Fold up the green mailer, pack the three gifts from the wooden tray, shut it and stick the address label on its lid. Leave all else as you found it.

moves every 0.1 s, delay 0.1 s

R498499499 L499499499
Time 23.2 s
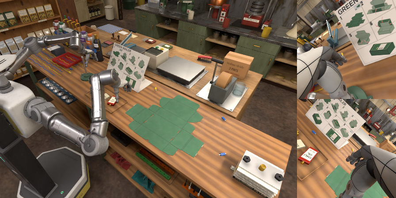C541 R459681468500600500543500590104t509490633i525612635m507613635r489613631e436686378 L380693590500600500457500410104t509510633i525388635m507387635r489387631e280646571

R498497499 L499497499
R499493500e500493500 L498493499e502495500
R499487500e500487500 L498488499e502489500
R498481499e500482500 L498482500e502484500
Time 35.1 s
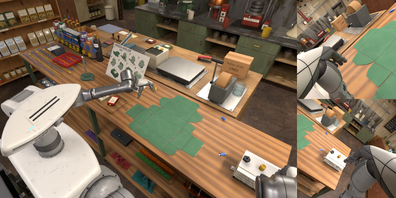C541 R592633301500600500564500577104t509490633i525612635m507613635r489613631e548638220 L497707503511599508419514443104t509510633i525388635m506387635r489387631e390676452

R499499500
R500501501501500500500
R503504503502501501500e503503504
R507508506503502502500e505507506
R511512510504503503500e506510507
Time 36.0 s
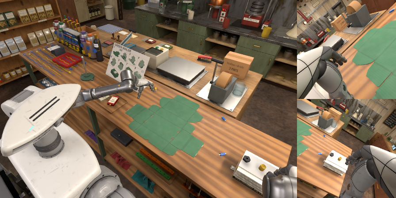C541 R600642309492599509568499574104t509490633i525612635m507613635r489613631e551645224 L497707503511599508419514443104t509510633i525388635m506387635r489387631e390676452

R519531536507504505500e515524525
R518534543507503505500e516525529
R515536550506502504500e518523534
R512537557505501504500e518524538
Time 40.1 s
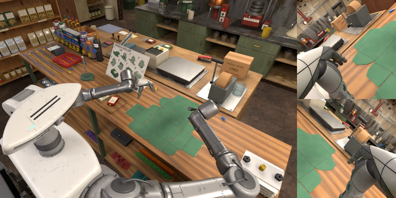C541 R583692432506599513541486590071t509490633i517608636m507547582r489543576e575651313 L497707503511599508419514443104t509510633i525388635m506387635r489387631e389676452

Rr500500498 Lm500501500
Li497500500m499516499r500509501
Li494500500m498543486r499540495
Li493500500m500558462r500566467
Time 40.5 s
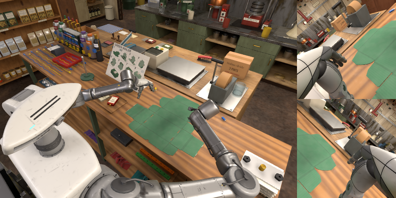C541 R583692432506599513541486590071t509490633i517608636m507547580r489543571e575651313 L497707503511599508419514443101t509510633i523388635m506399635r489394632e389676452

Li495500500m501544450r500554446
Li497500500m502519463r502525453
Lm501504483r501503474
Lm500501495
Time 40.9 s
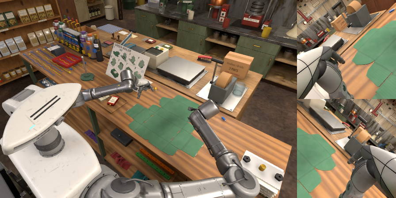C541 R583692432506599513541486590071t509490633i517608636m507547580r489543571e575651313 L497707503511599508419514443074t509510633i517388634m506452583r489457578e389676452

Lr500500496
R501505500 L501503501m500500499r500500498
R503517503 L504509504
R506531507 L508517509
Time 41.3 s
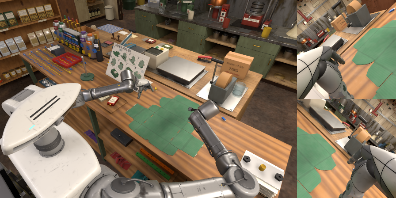C541 R583694432506599513541486590071t509490633i517608636m507547580r489543571e575651313 L497708503511599508419514443073t509510633i516389635m506453580r489457572e390677452

R509542511 L512525514
R510549512 L512529514
R510550511 L509528510
R507544508 L504523505
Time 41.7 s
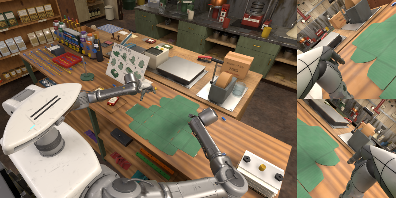C541 R588715438505599512541487590071t509490633i517608636m507547580r489543571e570663319 L502720510511599507419513443073t509510633i516389635m507453580r489457571e398680450

R502533503 L501517501
R499524500 L499513499
R498518498e494509505 L498512498
R495513494 L495509493
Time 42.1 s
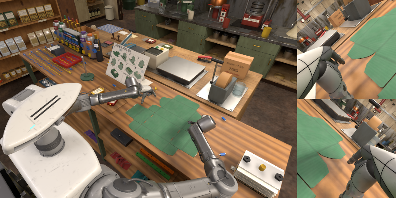C541 R588727439506599512541486590071t509490633i517608636m507547580r489543571e566669321 L503727510511599508419514443073t509510633i516389635m507453580r489457571e399682448

R490506487 L488504486
R484501481 L482500479
R479500477 L478500474
R478500474 L476500473
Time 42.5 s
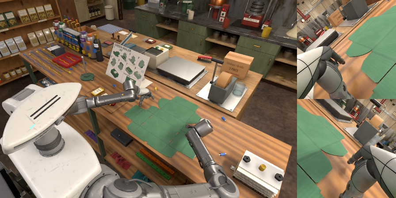C541 R584728433506599512541486590070t509491633i517608636m507547580r489543571e567671316 L498728504511599508419514443072t509510633i516389635m507453580r489457571e393685446

R478501474 L477500473
R479501474 L476500473
R478501475t500498499e502503479 L476500472t500501500e472506493
R478501474 L476500472e473505492
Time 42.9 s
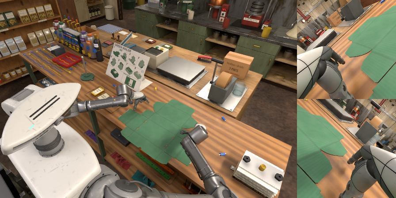C541 R575728423506599513541486590070t509491633i517608636m507547580r489543571e568674306 L488728492511599508419514443072t509509633i516389635m507453580r489457571e381689443

R478501474 L477501472t500502500e475505491
R479501475 L478500474
R482501478t500498500 L480500477
R487501485 L486500483
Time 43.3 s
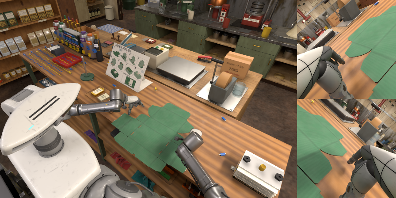C541 R566728412506599513541486590071t509490633i517608636m507547580r489543571e568676295 L478728480511599508419514443073t509510633i516389635m507453580r489457571e367692438

Rt500498499 L493500492
L498500498
R500501499t500499499
hold
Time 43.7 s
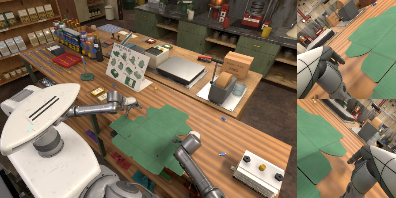C541 R564728410506599512541486590073t509488632i517608636m507547580r489543571e568676293 L477728479511599508419514443073t509511633i516389635m507453580r489457571e365692437

R500497499t501508503i499500500 L498496498
R503489501500499500500t502512502i500497500 L495485494500498500500
R506479504501498500500t502514501i500494499 L487479487500499501500
R509468508501498500500t502510500i500491500 L475486475498502503500t500499500
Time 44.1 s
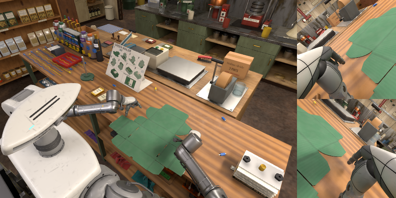C541 R565726411505599512541487590062t510498634i516605636m507547580r489543571e569675294 L475725477511599508420513441074t509511633i516389635m507453580r489457571e365692437

R511463512501496500500t502508499i500491499 L465496465497505504500
R515463518501492499500t502508496i500490496 L461501462497506505500
R518467522501488499500t502510492i500490492 L463504464496506505500
R520470525502486500500t503510490i500490490 L469507468496505505500
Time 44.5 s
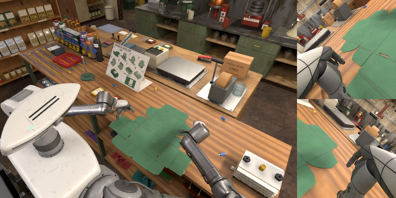C541 R572710419505599514530485594039t513512630i517589631m507547580r489543571e574662299 L459723461505600503415506447073t509510633i516389635m507453580r489457571e348687433

R520472526502485500500t501509497i500494500 L477511476497504504500
R520472526503485500500t500498501i500501500e507464524 L487515487
R520471525503485500500t500499498i500499496e505464525 L495514495500501500500
R521471525502485500500i500499495e501469528 L498507498504500497500
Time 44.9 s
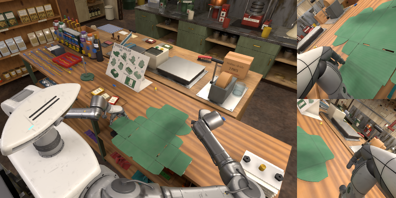C541 R579700429501598517511483598033t514517627i517585628m507547580r489543571e576651305 L453728455502600501413502450073t509510633i516389635m507453580r489457571e343686430

R519473528502486499500t501502497i500498497e497476534 L498501497507500495500
R514479532503487499500t500508501i501491499m500500499r500500499 L497498497508500494500
R507490536502490500500t500499502i500500499m501500500r501500500 L497499497508500494500
R498503539501494500500t500500499i500501499m500500501r500500501 L498499497508500493500
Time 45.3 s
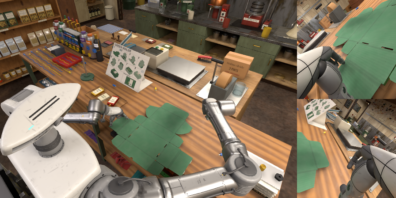C541 R587691444497598520490479597026t515521625i517578624m507547580r489543571e574641324 L453728454509599512414513451073t509510633i516389635m507453580r489457571e339690423

R491512539i499504500m500500501r500500501 L498500497508500493500
R486516537t500500498 L497500497508500493500
R482516534 L497500496508500493500
R476515530 L498500497509500493500e493513477
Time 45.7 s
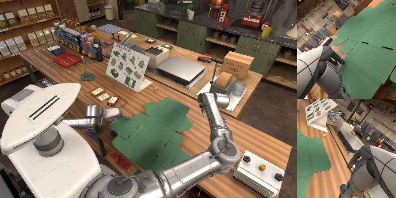C541 R583695459496598520488479597029t514519623i516582623m507547581r489543572e567644337 L452728454517596521415525453073t509510633i516389635m507453580r489457571e336694417

R474513525 L498500497509500492500
R478510518e486504520 L498500497508500493500
R485507511 L499501497506500494500t500498500
R493502505 L500501499t500497500
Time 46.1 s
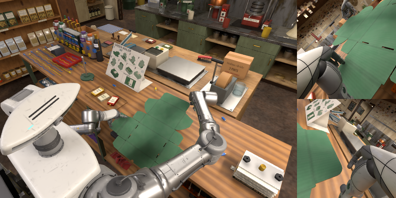C541 R573701469497598520488479597029t514519622i516582624m507547581r489543572e560647348 L452727453525592532418537457073t509510633i516389635m507453580r489457571e334699407

Lt501495501i500498499
L501501500501500499500
Li500498499
Li500497499
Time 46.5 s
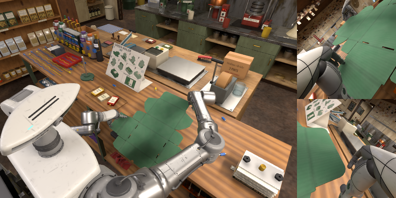C541 R572701469497598521488479597029t514519622i516582624m507547581r489543572e559647350 L452727453527590533419540457073t509511632i516390635m507453580r489457571e333700404

R497500496 Li500496499
R493501491
R489502487 Li500497499
R488502485
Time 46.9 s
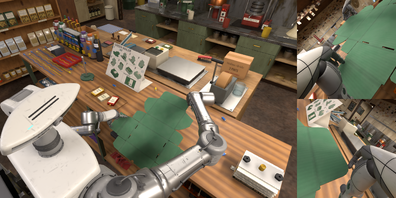C541 R570702467497598521488479597029t514519622i516582624m507547581r489543572e560647348 L452727453527590533419540457074t509510632i516387634m507453580r489457571e333701404

R489501487 L501502500499500501500
R492499491499500500500 L502503502495500504500
R494497495498500500500 L504504503491500507500
R494496496497500500500 L504505504488500509500i500501500
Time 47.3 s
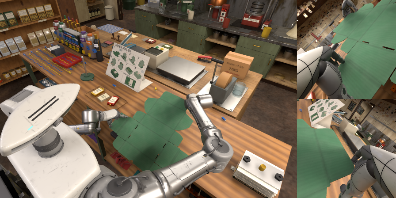C541 R567701463498598520489480597029t514519622i516582624m507547581r489543572e564647341 L452728453521594527417532455075t509510632i516386634m507453580r489457571e335697410

R493495495497499500500m500500499 L503507504487500509500
R492495495497499499500 L503508503488500509500
R493495495497500499500 L503508503488500509500
R495496496497500500500 L503509503488499509500i499502501
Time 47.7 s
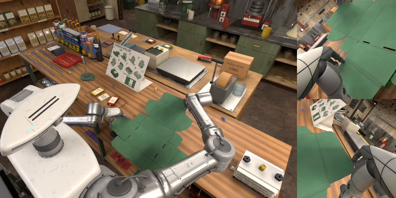C541 R565700461498599516488484598030t514519622i516582624m507548580r489543572e565646341 L453729454509599512414514452075t509511632i517386633m507453580r489457571e338691421

R495493495498499500500 L502509503490499507500
R493485491498498499500 L501508501494499504500
R489475486497497499500m500500501e507481494
R485466480495496499500e509472489 Li498502500
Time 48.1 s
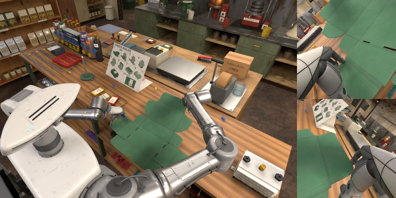C541 R562694457499599512486488598030t514519622i516583624m507547580r489543572e567641338 L453730455501600501413501451075t509511632i517387634m507453580r489457571e343686430

R481461475494494500500
R479461471494492500500
R479464468493490499500 Li498503501
R479467465493488499500i500499499
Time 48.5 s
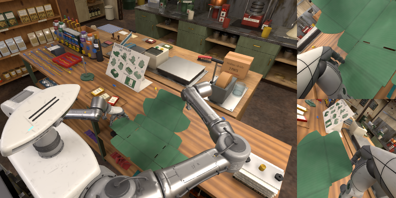C541 R555680447500600505478495597030t514519622i516583624m507547581r489543572e570632333 L453730455501600501413501451075t509511632i517386634m507453580r489457571e343686430

R479471464493486499500 Li498504501
R479475464493484499500
R480480464493482498500
R482485465494482498500e503486488
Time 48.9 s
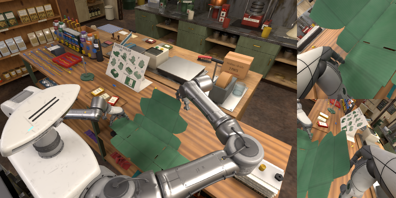C541 R546668429504600495456506589030t514519622i516583623m507547581r489543572e574622324 L453730454501600501413501451075t509511632i516387634m507453580r489457571e343686430

R484489468494484498500i500498500e502487491 Li499504501
R488493475495487498500 Li499505501
R492496483496491499500 Li499506501
Li499508502
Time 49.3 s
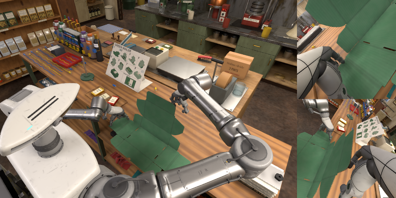C541 R541665418509599490440513579030t514519622i516583623m507547581r489543572e575618320 L453730455501600501413501451075t509511632i516387633m507453580r489457571e343686430

R499499498 Li499510503
Li499511503
R499499499 Li499513503
R498500497500499500500t499498502i500501502 L498507499i499513503
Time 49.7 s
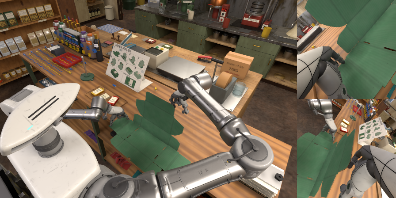C541 R541665418508599489439514578030t514519622i516582623m507547581r489543572e575617320 L453730455501600501413501451075t509512632i516389634m507453580r489457571e343686430

R493503488500496500500t499495505i500505506 L498510497500501500500i500514503
R487507478500493500500t498492508i501508509 L498514496500503500500i500513503
R482513469500491500500t497489509i501510511
R480519466501490501500t498490506i502511507 L497514497
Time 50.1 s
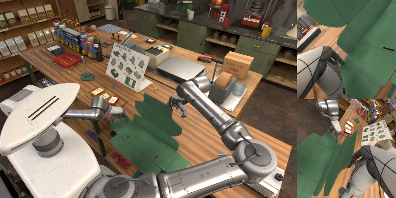C541 R538667411509599490434514574041t513512629i516591632m507547581r489543572e576618317 L454730454501600501412501453075t509512632i514390634m507453580r489457571e343685430

R483529471502491503500t499492502i502510503e506516475 Li503513503
R488537478504493505500t499492501i502510500e505522476
R491542483505495507500t498489500i501510498e504527478 Li504513503
R492544484506497508500t498489499i501509497
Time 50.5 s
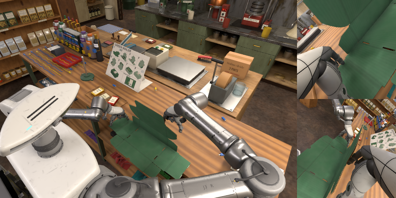C541 R531682399504600497425505566063t510498634i518607636m507547581r489543572e579627304 L453730454501600501412501453075t509512632i514390634m507453580r489457571e343685431

R493545486507498509500t499492499i501507497 Li504513503
R495545488508499509500 Li505512503
R497545490509500510500i500499500
R497545491509500510500i500496502
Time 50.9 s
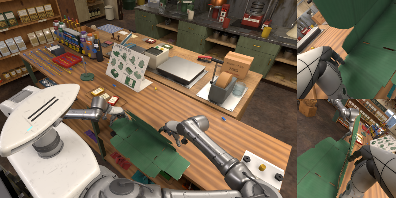C541 R529701395490599508424487564075t509490633i518614633m507547581r489543572e579642294 L453730454501600502412501453075t509512632i515390634m507453580r489457571e343686431

R499544495509500511500i500493503
R502542500509500511500i500491503e492536488 Li505513503
R503537502509500510500i500491502e491535491
R502531501508500508500i500493502e490534493
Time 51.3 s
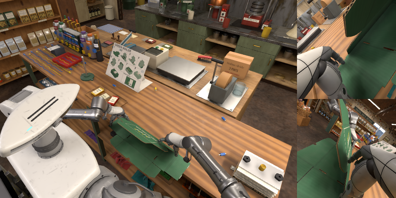C541 R528718394474594521428466561071t509490633i517607635m507547581r489543572e575657288 L453730454501600502412501453075t509512632i516390634m507453580r489457571e343686430

R499525500503498503500i500495501e493523500
R497521500498496497500i500494501e498508510
R494519501493495491500 Li504512503
R492523502489493487500i503490503 L498515497
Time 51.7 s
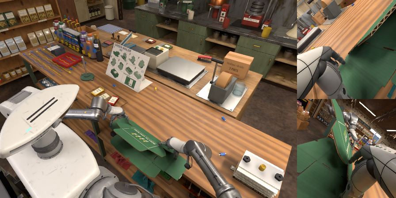C541 R528724394472593523427464558072t509491633i513611634m507547581r489543572e574662288 L453730454501600502412501453074t509512632i517390635m507453580r489457571e343686431

R491525501487492485500i506487504
R489525499487492485500i508482506
R488524496489493488500i509479507 Li503511503
R490522496491494491500i510477508
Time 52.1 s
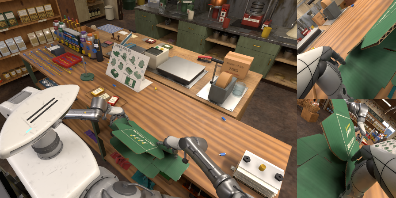C541 R528726395484598514421479557078t509490633i510621630m507547581r489543572e575658295 L454730454501600502411502454074t508512632i517392635m507453580r489457571e343686430

Ri511476508
Ri512476508
hold
Ri513477508
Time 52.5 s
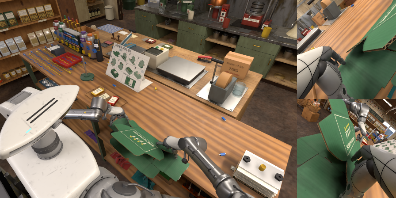C541 R528726395484598514420479557079t509489633i511620630m507547581r489543572e575658296 L453730454501600502411502454074t509512632i517392635m507453580r489457571e343686430

Ri514477508
Ri515477508 Li502510502
Rt500502501i516477508
hold
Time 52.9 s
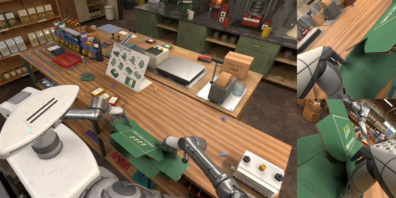C541 R528727395485598514420480556079t509489633i511620630m507547581r489543572e575657296 L453730454501600502411502454074t509512632i517392635m507453580r489457571e343686431

Ri517477508
Rt500503501i518477508
Ri519477508
Ri520477508
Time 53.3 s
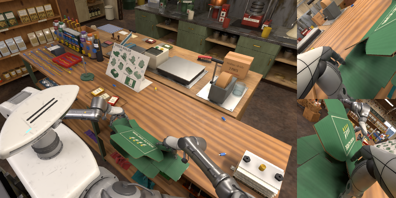C541 R528727395485598513420480556079t509489633i511620630m507547581r489543572e575658296 L453730454501600502411502454074t509512632i517392635m507453580r489457571e343686431

Ri520477508
Rt500504501
hold
hold
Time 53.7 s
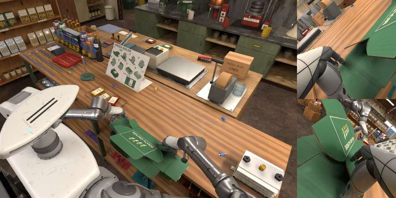C541 R528727395486598513420481556079t509488632i512619631m507547581r489543572e575657297 L453730454501600502411502454074t509512632i517392635m507453580r489457571e343686431

Rt501505501
Rt501506502
Li502510502
hold
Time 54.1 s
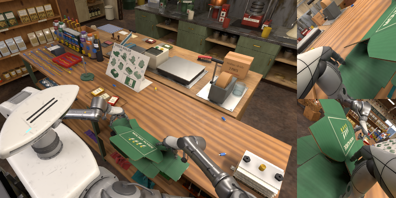C541 R528727395486598512420482557079t509488632i513619631m507547581r489543572e575657297 L453730454501600502411502454074t509512632i517392635m507453580r489457571e343686431

Rt501506502 Li501510502
hold
Rt501507502
hold
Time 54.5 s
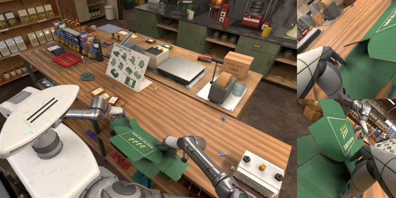C541 R528727395486598512420482557078t509489633i513619631m507547581r489543572e575657297 L453730454501600502411502454074t509512632i517392635m507453580r489457571e343686431

hold
hold
Rt501508502
hold
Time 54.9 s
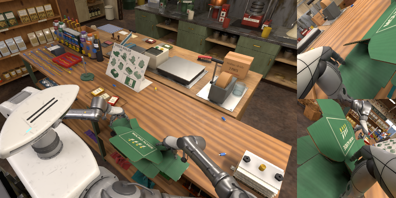C541 R528727396487598512420482557077t509490633i514619631m507548580r489543572e576657297 L453730454501600502411502454074t509512632i516392635m507453580r489457571e343686431

Rt501507502
Rt500503501m500499500
Rt500501501
hold
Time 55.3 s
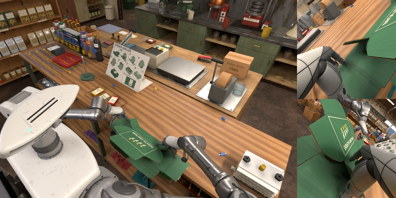C541 R528726396486598513420481557072t509494634i514618632m507548580r489543572e575657297 L453730454501600502411502454074t509512632i516392635m507453580r489457571e343686431

Rt500499500
Rt500499500
Rt500498499m500499500
hold
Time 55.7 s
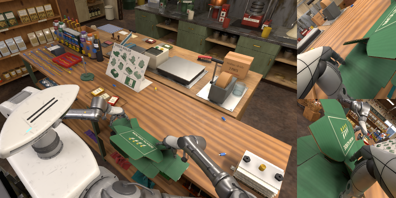C541 R528726396485598513420481557073t509494634i514618632m507547580r489543572e575657297 L453730454501600502411502454074t509512632i516392635m507453580r489457571e343686431

Rt499497499
Rm500499500
Rt499496499
Rm500498500
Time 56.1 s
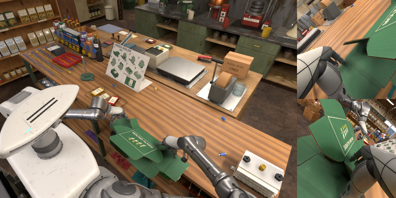C541 R527726396485598513420481557074t509492634i514618632m507547580r489543572e575657297 L453730454501600502411502454074t509512632i517392635m507453580r489457571e343685431

Rt499496498
hold
Rt500499499m500499500
Rt500501500
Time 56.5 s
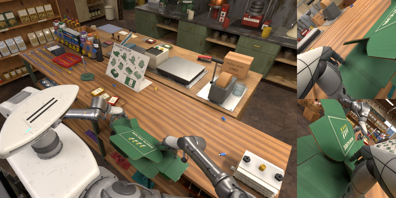C541 R527727396485598513420480557077t509489632i515618632m507547580r489543572e575657297 L453730454501600502411502454074t509512632i517392635m507453580r489457571e343685431

Rt500503500
Rt501505501
hold
Rt501506502
hold
hold
Rt501504501
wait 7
Rm500499499 Li500511502
hold
hold
hold
hold
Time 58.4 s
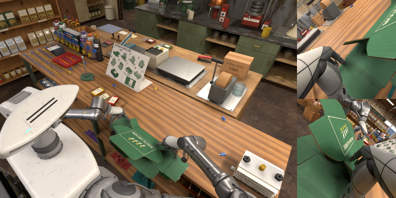C541 R527726396485598513420481557075t509492633i515618632m507547580r489543572e575657297 L453730454501600502411502455074t508512632i516392635m507453580r489457571e343685431

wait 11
Li501510502
hold
hold
Rm501499500
hold
hold
Rm500499500
hold
hold
hold
Rm499499500
hold
hold
hold
hold
hold
hold
Rm501499500
hold
hold
hold
